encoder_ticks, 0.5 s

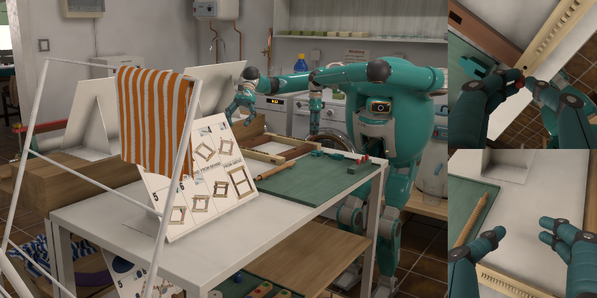R joints 79 62 -33 77 71 -64 94, 732 -294 173, 65 26 -71, 37 -93 0, 45, tips 0 -31 145, 12 30 146, -12 31 147. L joints 128 7 -85 86 -83 84 -44, 344 -178 83, 12 8 -99, -84 -52 -14, 4, tips 0 11 145, 12 -10 146, -12 -11 146. Torso joints 420. Base. Camera 2057 804 577, -72 -64 -29, -66 75 0
2951,2758,1676,2922,2858,1317,3117,45,0,-31,145,12,30,146,-12,31,147,3501,2127,1085,3026,1106,3003,1552,4,0,11,145,12,-10,146,-12,-11,146,420,0,0,2048

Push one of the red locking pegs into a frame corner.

2951,2758,1675,2922,2858,1317,3117,45,0,-31,145,12,30,146,-12,30,147,3475,2110,1090,2969,1135,3012,1501,0,0,5,142,12,-6,144,-12,-5,144,420,0,0,2048
